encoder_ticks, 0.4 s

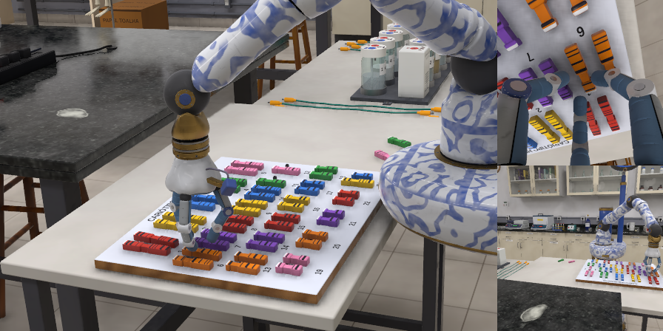R joints -58 49 -27 87 26 50 -13, 468 341 904, 1 0 -100, 81 58 1, 31, tips 0 -23 146, 20 12 147, -21 12 147. Torso joints 578. Base. Camera -136 1454 1506, 38 -85 -35, -92 -39 -5
1389,2603,1742,3036,2341,2618,1897,31,0,-23,146,20,12,147,-21,12,147,578,0,0,2048

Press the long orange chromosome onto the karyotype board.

1416,2604,1790,3017,2292,2621,1751,0,0,-6,142,2,1,140,-2,2,140,578,0,0,2048
